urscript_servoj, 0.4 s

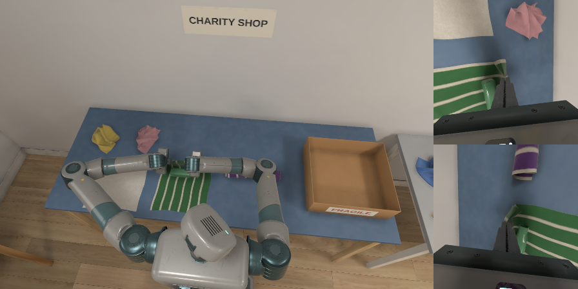R joints 70 2 -83 103 42 -103 3, 586 115 926, 49 0 -87, -87 0 -49, 2. L joints 84 58 -99 129 49 -74 -12, 586 288 925, 49 1 -87, 87 0 49, 2. Torso joints 732. Base. Camera -100 -79 2245, 53 7 -85, 11 -99 -2
servoj([1.2245, 0.0352, -1.4530, 1.8050, 0.7311, -1.7918, 0.0471]) # right
rq_move(251) # right
servoj([1.4607, 1.0177, -1.7320, 2.2445, 0.8545, -1.2874, -0.2010]) # left
rq_move(251) # left
set_torso([0.732])
set_base([0.000, 0.000, 0.0000])

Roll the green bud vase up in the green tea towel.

servoj([1.2391, 0.0106, -1.6270, 1.9593, 0.5672, -1.8613, 0.2491]) # right
rq_move(252) # right
servoj([1.3384, 1.0866, -1.7660, 2.4305, 0.4862, -1.3283, -0.0287]) # left
rq_move(249) # left
set_base([0.000, 0.000, 0.0003])
